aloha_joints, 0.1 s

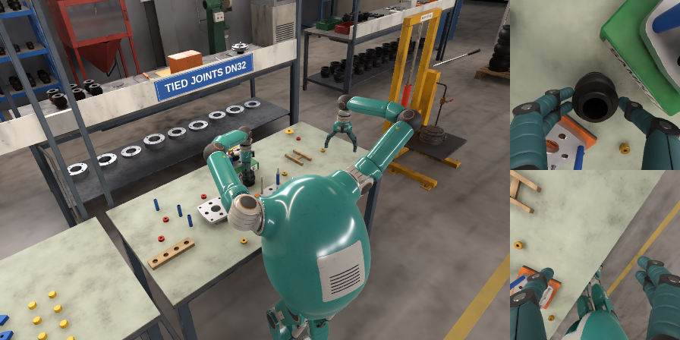R joints 29 124 -3 111 124 -86 155, 367 -412 222, 0 0 -100, -66 -75 1, 121, tips 0 -70 145, 12 68 146, -12 68 147. L joints 120 29 -100 61 -65 76 21, 577 4 78, 0 -2 -100, 85 -53 1, 64, tips 0 42 146, 12 -38 147, -12 -40 147. Torso joints 441. Base. Camera -786 547 1111, 76 -32 -57, -42 -90 -5
[2.091, 0.505, -1.745, 1.073, -1.137, 1.321, 0.359, 0.51, 0.000, 0.042, 0.146, 0.012, -0.038, 0.147, -0.012, -0.040, 0.147, 0.501, 2.166, -0.052, 1.930, 2.156, -1.499, 2.705, 0.96, 0.000, -0.070, 0.145, 0.012, 0.068, 0.146, -0.012, 0.068, 0.147, 0.441, 0.000, 0.000, 0.000]

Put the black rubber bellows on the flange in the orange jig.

[2.091, 0.505, -1.745, 1.073, -1.137, 1.321, 0.359, 0.36, 0.000, 0.035, 0.145, 0.012, -0.032, 0.146, -0.012, -0.034, 0.146, 0.502, 2.166, -0.052, 1.931, 2.156, -1.499, 2.705, 0.95, 0.000, -0.069, 0.145, 0.012, 0.068, 0.147, -0.012, 0.068, 0.147, 0.441, 0.000, 0.000, 0.000]
